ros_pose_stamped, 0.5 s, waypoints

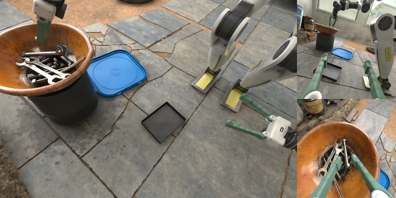R 632 -610 404, 26 -48 -84, -77 -63 12, 34. L 348 79 285, 0 -100 -7, -99 -1 11, 124. Camera 792 -38 747, -47 -29 -83, -62 78 8
right_pose: {position: {x: 0.6322, y: -0.6102, z: 0.4039}, orientation: {x: 0.873, y: -0.395, z: 0.227, w: 0.172}}
right_gripper: {position: 0.0338}
left_pose: {position: {x: 0.3478, y: 0.0794, z: 0.2852}, orientation: {x: 0.546, y: -0.488, z: 0.454, w: 0.508}}
left_gripper: {position: 0.1240}

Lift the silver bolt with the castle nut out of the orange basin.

right_pose: {position: {x: 0.6335, y: -0.6104, z: 0.3843}, orientation: {x: 0.873, y: -0.395, z: 0.227, w: 0.172}}
left_pose: {position: {x: 0.3499, y: 0.0796, z: 0.2646}, orientation: {x: 0.544, y: -0.489, z: 0.456, w: 0.507}}
